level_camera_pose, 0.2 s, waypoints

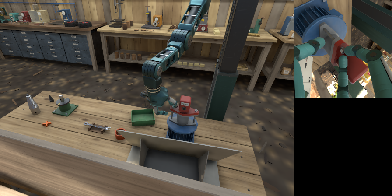R 115 481 640, 62 72 33, 63 -70 34, 33, tips 0 -47 153, 11 6 151, -13 8 154. Base. Camera 692, -1 56 83, 100 1 0
R529620410562572533563430534033t500500500i500500500m500500500 B500500500

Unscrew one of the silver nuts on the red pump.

R529619411568572512571430513027i494497496m501499499
